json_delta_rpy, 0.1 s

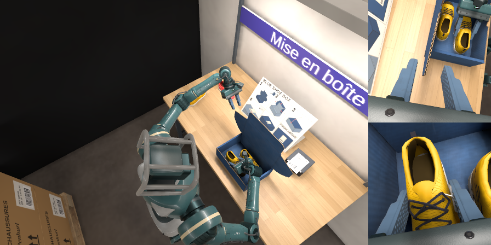R 441 27 44, -4 68 -73, 100 1 -4, 53. L 570 229 311, 3 -58 -81, -100 -3 -1, 34. Base. Camera 27 -309 1352, 19 49 -85, 86 -50 -10

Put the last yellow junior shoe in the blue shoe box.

{"right": {"position": {"x": 0.0, "y": 0.1, "z": -0.6}, "grip": 0.62}}
